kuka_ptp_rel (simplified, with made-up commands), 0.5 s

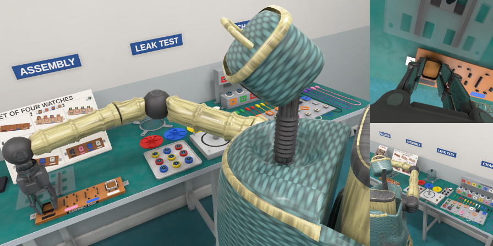R joints 99 -2 87 71 100 90 -78, 764 276 817, 0 -1 -100, -50 -86 1, 39. Torso joints 414. Base. Camera -80 484 1459, 56 -67 -49, -80 -59 -11

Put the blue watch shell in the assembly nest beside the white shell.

PTP_REL {A1 0.01, A2 0.06, A3 0.02, A4 0.13, A5 0.03, A6 -0.08, A7 0.49}
GRIP(53.6)
